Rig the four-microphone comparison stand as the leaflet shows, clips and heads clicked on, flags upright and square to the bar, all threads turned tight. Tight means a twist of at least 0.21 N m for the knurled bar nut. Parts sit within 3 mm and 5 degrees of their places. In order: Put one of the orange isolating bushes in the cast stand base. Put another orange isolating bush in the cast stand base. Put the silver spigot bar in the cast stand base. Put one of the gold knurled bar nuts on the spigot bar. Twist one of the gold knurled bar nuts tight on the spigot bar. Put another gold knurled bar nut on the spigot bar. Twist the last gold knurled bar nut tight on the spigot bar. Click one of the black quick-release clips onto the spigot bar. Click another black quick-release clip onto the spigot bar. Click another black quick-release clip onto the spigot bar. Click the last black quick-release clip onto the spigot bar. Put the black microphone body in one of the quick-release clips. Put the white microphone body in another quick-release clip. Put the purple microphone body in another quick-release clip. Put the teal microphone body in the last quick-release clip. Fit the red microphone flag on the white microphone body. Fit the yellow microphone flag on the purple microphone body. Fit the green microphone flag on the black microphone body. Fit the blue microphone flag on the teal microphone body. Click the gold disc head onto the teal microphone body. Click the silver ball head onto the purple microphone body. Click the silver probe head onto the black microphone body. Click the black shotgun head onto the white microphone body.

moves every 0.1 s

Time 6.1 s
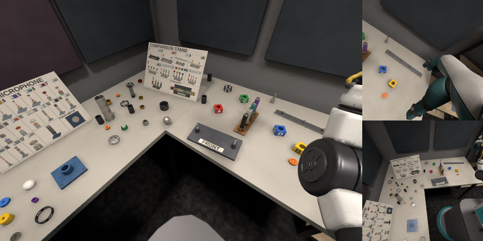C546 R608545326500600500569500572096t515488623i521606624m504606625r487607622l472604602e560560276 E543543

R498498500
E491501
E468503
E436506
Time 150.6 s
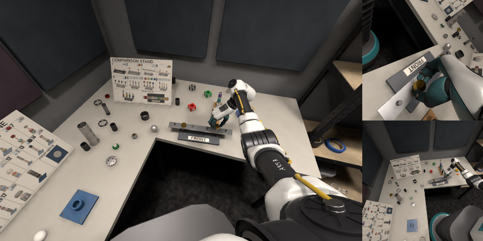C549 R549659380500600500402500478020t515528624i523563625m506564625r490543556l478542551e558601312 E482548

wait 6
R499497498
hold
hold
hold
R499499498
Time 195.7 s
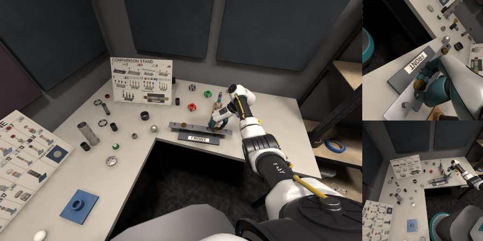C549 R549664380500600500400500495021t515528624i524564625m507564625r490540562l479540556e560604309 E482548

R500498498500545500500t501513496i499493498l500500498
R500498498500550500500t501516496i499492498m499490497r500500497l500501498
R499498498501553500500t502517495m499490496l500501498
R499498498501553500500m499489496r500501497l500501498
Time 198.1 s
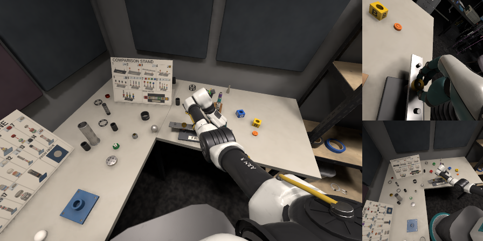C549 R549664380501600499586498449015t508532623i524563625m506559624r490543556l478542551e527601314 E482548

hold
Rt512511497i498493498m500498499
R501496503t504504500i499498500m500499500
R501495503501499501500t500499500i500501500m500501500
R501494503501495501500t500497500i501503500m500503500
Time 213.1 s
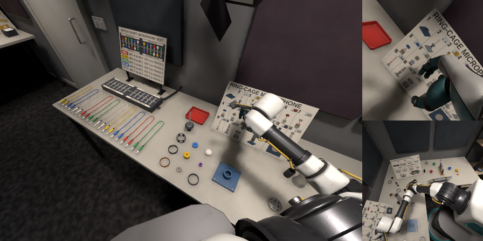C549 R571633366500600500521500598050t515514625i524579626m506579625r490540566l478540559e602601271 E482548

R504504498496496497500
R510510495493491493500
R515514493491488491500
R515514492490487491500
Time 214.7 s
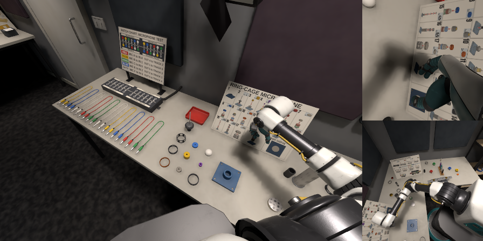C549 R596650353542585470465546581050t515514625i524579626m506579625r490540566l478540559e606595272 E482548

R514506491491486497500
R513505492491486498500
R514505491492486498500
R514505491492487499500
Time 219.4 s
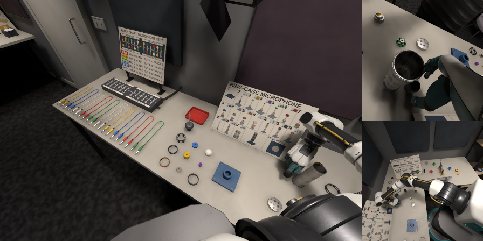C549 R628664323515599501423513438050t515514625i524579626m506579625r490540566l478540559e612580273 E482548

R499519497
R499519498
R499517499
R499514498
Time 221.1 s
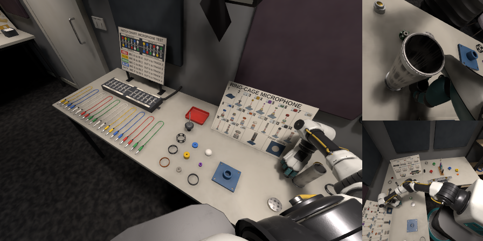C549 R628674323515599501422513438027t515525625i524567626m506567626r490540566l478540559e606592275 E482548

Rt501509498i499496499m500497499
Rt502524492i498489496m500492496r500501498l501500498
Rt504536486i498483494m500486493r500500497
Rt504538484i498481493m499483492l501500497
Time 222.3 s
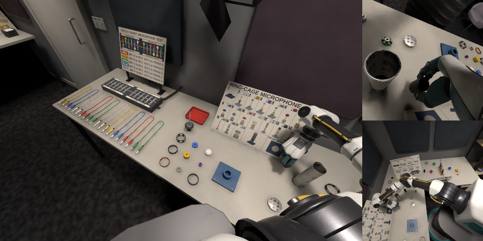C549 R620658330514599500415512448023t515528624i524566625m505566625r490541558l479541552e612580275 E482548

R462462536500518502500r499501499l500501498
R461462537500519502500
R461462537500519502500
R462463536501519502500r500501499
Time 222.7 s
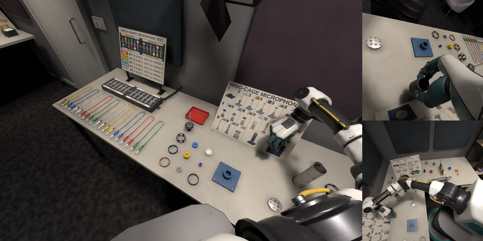C549 R606644345511599496405510471023t515528624i524566625m505566625r490541557l478541551e610580280 E482548

R462462536501519502500
R463462536501519502500
R465463533501520502500
R469464530501521501500
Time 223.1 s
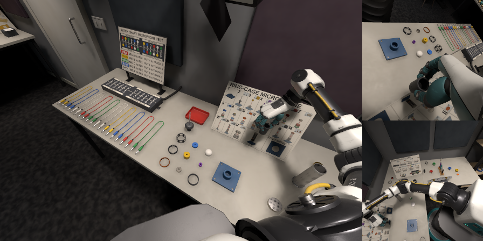C549 R593630358508600495400508496023t515528624i524566625m505566625r490542556l478541551e606582286 E482548

R473465527501522501500
R477466523501522501500
R481468520502522501500
R483469518502522501500
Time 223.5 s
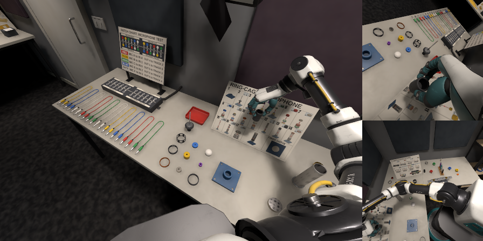C549 R585618367505600494403507525023t515528624i524566625m505566625r490542556l478541551e605581289 E482548

R485470516501522501500
R486470515501522501500
R488472514501522501500
R489472513502522500500
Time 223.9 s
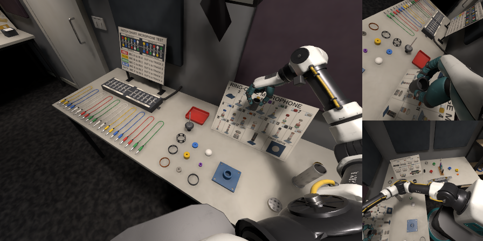C549 R580608373502600494415505552023t515528624i524566625m505566625r490542556l478541551e605579289 E482548

R489472513501522500500
R489472513501522500500
R488473513501522501500
R487474513502522500500
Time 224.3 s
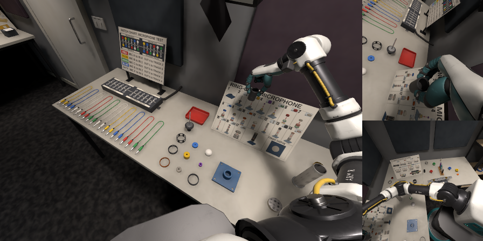C549 R576598379500600495433504574023t515528624i524566625m505566625r490542556l478541551e604579292 E482548

R486476513502522500500
R484478514501522500500
R482481514501522500500
R480483515501521499500
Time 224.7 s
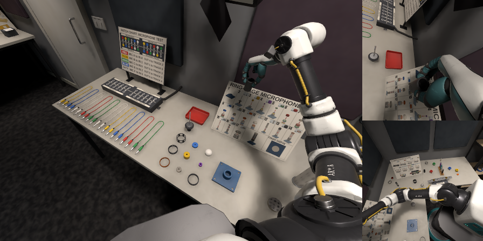C549 R570590385499600497458503591023t515528624i524566625m505566625r490542556l478541551e595586299 E482548

R479487516501521499500
R476490517501522499500
R473494517501522499500t503535485r500501500
R471497517502521499500
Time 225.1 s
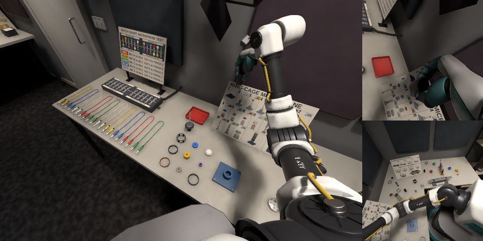C549 R561587391499600498485501599023t514528624i524566625m505566625r490542556l478541551e575593310 E482548

R471501516501519498500
R474503513501516498500
R483502507500510498500
hold
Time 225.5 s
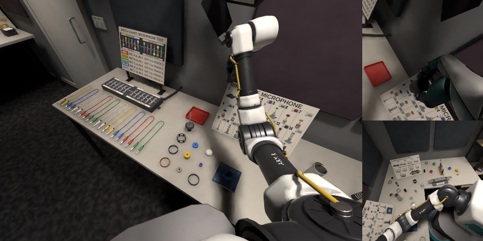C549 R554588396500600499504501600023t514528624i524566625m505566625r490543556l478541551e556596316 E482548

hold
hold
hold
hold
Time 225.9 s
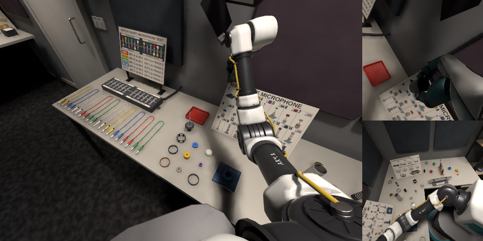C549 R554588396500600499504501600023t514528624i524566625m505566625r490543556l478541551e555596317 E482548

B500500496
B500499489
B499499480
B498498471
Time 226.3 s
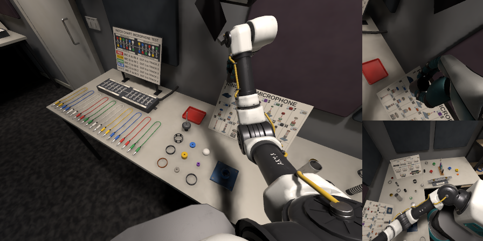C549 R554588396500600499504501600023t514528624i524566625m505566625r490543556l478541551e554596317 E482548

B498498462
B498497454
B498497447
B497497440
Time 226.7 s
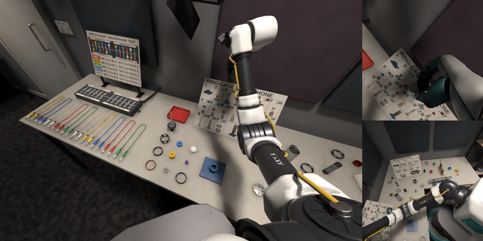C549 R554588396500600499504501600023t514528624i524566625m505566625r490543556l478541551e553596318 E482548

B497497434
B497496429
R499498498 B497496424
B496495419
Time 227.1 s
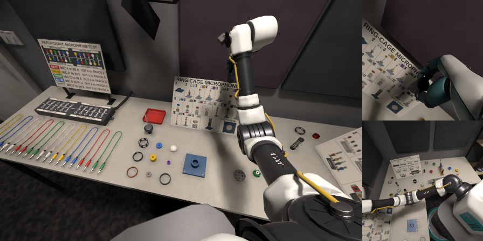C549 R554588396500600499504501600023t514528624i524566625m505566625r490543556l478541551e552596318 E482548

B496495416
B496495413
B496496411
R498497498501500500500t505535485i497479492 B496496412
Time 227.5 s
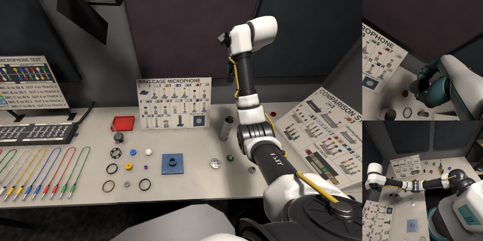C549 R553589396500600499504501600023t514528624i524566625m505566625r490543556l478541551e552596318 E482548

B496495413
B496495413
B496495416
B496496418
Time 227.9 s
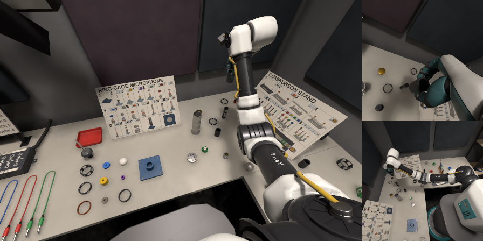C549 R553588396500600500504500600023t514528624i523566625m505566625r490543556l478541551e552596318 E482548

R499498498 B496496422
B497496428
B497496432
B497497439
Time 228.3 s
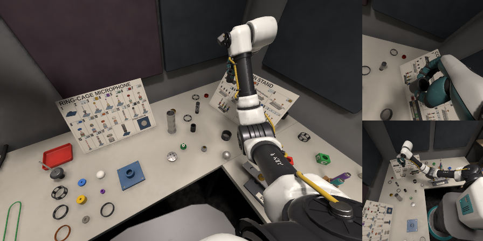C549 R553589396500600500504500600023t514528624i523566625m505566625r490543556l478541551e553596318 E482548

B497497445
B498497453
B499498460
B499499468
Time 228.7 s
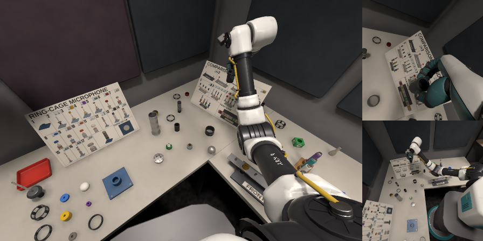C549 R553588396500600500504500600023t514528624i523566625m505566625r490543556l478541551e554596317 E482548

B499499477
B499499486
hold
hold
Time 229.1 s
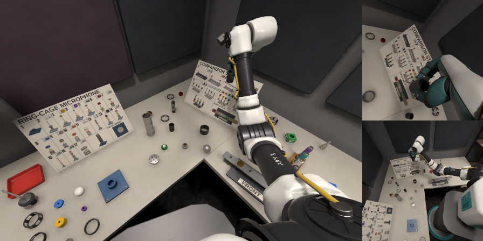C549 R553588396500600500504500600023t514528624i523566625m505566625r490543556l478541551e555596316 E482548

hold
R500507490
R501516480499501501500
R503528468498502501500t506535485m501482492
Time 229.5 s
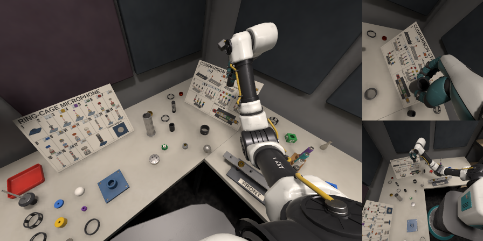C549 R554593392500600499505501600023t514528624i523566625m505566625r490543556l478541551e558599313 E482548

R504533462498503502500
R504537459497503502500
R503538458497503502500
R503538459497503502500
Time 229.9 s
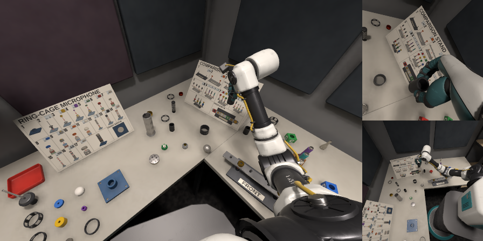C549 R555607377497600496509504600024t515528624i524566625m507566625r490543556l478541551e572609299 E482548

R503539458497503502500
R503539458497503502500
R503538459498503502500
R503538460498503503500
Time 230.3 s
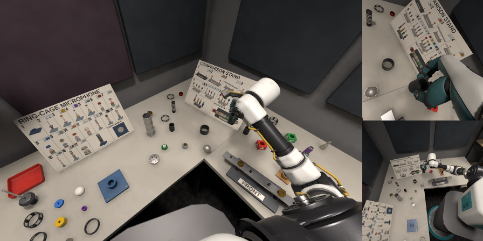C549 R557623361495600494513507599024t515528624i524566625m507566625r490543556l478541551e591609279 E482548

R503538460497502503500
R503536461497502502500
R502536463497502502500
R501535466498503502500e534443486
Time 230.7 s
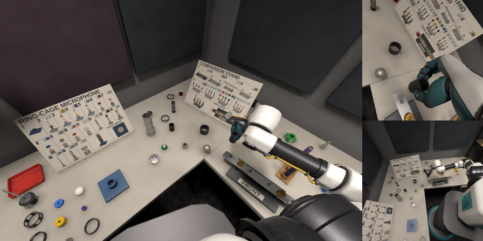C549 R558637347492599491515510598024t515528624i524566625m507566625r490543556l478541551e610591266 E482548

R500537468498502502500e517471483
R501534476498502501500e495521471
R500529487499501501500e476555465
R498519496
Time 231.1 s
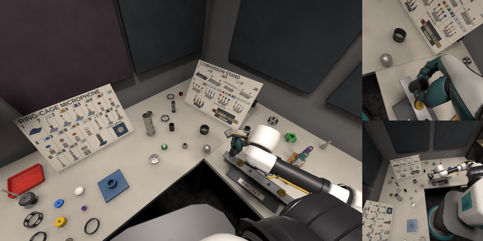C549 R559649338490599490517512598024t515528624i524566625m507566625r490543556l478541551e610593256 E482548

R497510499
hold
hold
hold
hold
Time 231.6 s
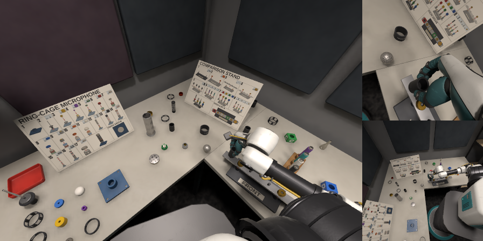C549 R559651338490599490517512598024t515528624i524566625m507566625r490543556l478541551e606601252 E482548

hold
R498499501
R498500501
hold
hold
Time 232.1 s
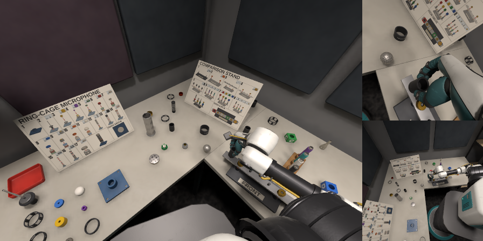C549 R559651338490599490517512598024t515528624i524566625m507566625r490543556l478541551e606601252 E482548

hold
R499500500502500497500
R499501500504500495500
R498501500504500495500
